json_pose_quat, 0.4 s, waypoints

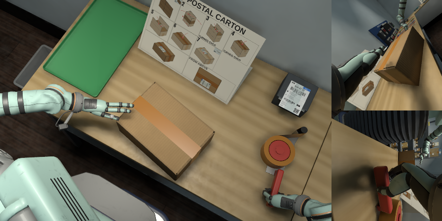R 421 -424 34, 45 22 -86, -45 89 0, 21, tips 17 22 105, 18 56 106, 4 53 104. L 361 175 121, 22 -34 -91, -49 77 -41, 24, tips 47 -87 63, 23 -120 81, 4 -129 86. Base. Camera 93 -176 1245, 31 17 -94, 50 -87 1
{"right": {"position": [0.421, -0.424, 0.034], "rotation": [0.253, -0.222, 0.940, 0.059], "gripper": 0.021, "thumb": [0.017, 0.022, 0.105], "index": [0.018, 0.056, 0.106], "middle": [0.004, 0.053, 0.104]}, "left": {"position": [0.361, 0.175, 0.121], "rotation": [0.059, -0.275, 0.939, -0.199], "gripper": 0.024, "thumb": [0.047, -0.087, 0.063], "index": [0.023, -0.120, 0.081], "middle": [0.004, -0.129, 0.086]}, "base": [0.000, 0.000, 0.000]}

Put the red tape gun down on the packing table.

{"right": {"position": [0.421, -0.424, 0.074], "rotation": [0.254, -0.220, 0.940, 0.065], "gripper": 0.042, "thumb": [0.014, 0.010, 0.104], "index": [0.018, 0.069, 0.105], "middle": [0.004, 0.067, 0.105]}, "left": {"position": [0.360, 0.175, 0.122], "thumb": [0.046, -0.087, 0.063], "middle": [0.004, -0.128, 0.086]}}
